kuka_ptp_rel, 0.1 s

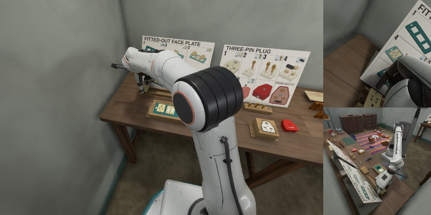R joints -40 28 85 -49 51 51, 648 405 46, 1 1 -100, 100 -4 1, 44, tips 22 22 176, 22 111 178, 9 62 105, -14 57 94, -30 56 85. Torso joints 342. Base. Camera 18 173 605, 65 13 -75, 20 -98 0

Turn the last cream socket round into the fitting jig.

GRIP(36.4)
SET_thumb({thumb_x 0.0, thumb_y 1.3, thumb_z 0.0})
SET_index({index_x 0.0, index_y -1.0, index_z 0.0})
